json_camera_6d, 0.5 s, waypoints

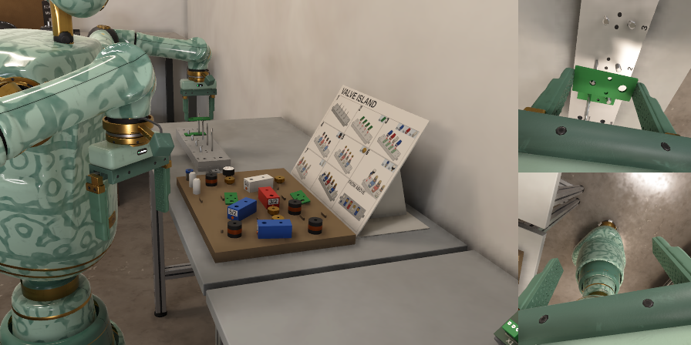R -186 66 798, -3 94 34, -55 27 -79, 110. L -198 -186 1764, -2 94 34, -95 8 -29, 72. Base. Camera 520, 3 -94 -34
{"right": {"position": [-0.186, 0.066, 0.798], "rotation": [0.832, 0.209, -0.514, -0.554, 0.271, -0.787], "gripper": 0.110}, "left": {"position": [-0.198, -0.186, 1.764], "rotation": [0.306, 0.330, -0.893, -0.952, 0.085, -0.295], "gripper": 0.072}, "base": [0.000, 0.000, 0.000]}

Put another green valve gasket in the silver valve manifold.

{"right": {"position": [-0.186, 0.066, 0.798], "rotation": [0.832, 0.210, -0.514, -0.554, 0.271, -0.787], "gripper": 0.110}, "left": {"position": [-0.199, -0.132, 1.783], "rotation": [0.313, 0.330, -0.890, -0.949, 0.092, -0.300], "gripper": 0.061}, "base": [0.000, 0.000, 0.000]}
